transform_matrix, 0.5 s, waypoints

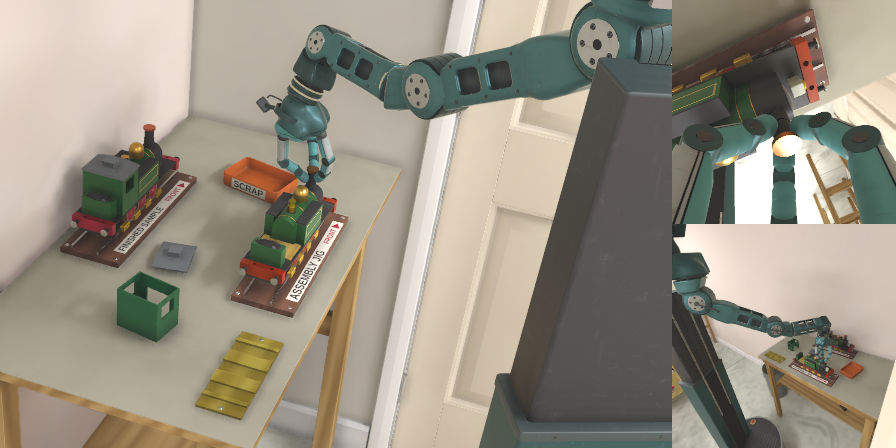R 549 285 139, 6 -27 -96, 24 -93 27, 13, tips 0 -15 152, 12 7 152, -12 7 153. Base. Camera -1016 559 1013, 83 -18 -52, -13 -98 12
matrix: 0.970 0.235 0.059 0.549 0.242 -0.932 -0.269 0.285 -0.009 0.275 -0.961 0.139; gripper: 0.013; thumb: 0.000 -0.015 0.152; index: 0.012 0.007 0.152; middle: -0.012 0.007 0.153
base: 0.000 0.000 0.000

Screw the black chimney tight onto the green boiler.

matrix: 0.762 -0.623 -0.175 0.550 -0.647 -0.733 -0.209 0.285 0.002 0.273 -0.962 0.138; gripper: 0.000; thumb: 0.000 -0.004 0.148; index: -0.001 0.000 0.144; middle: 0.002 -0.002 0.144
